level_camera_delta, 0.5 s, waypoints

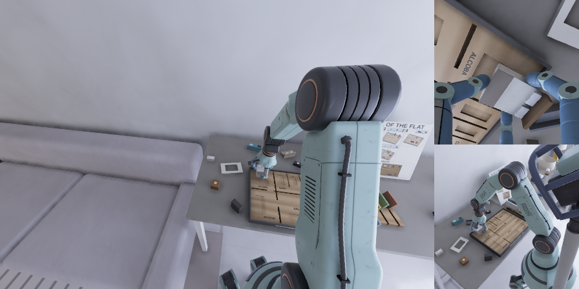R 234 629 453, 2 100 3, 11 -3 99, 58, tips 0 -34 146, 33 19 147, -34 19 146. Base. Camera 692, 0 69 72, 100 0 0

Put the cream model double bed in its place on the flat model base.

R504514490499501500485t500506498i486495497m514495497 B499500500
